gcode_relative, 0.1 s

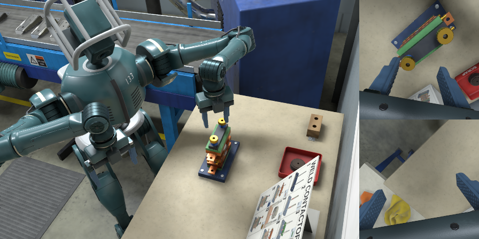R 386 -158 276, 0 0 -100, 0 100 0, 110. L 384 214 222, 1 0 -100, 39 92 0, 59. Base. Camera 1063 -327 1076, -62 37 -69, 59 80 -11

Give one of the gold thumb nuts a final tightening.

T2 G91 G1 X-9.1 Y15.3 Z11.7 A0.1 B0.1 C5.1 S69.8
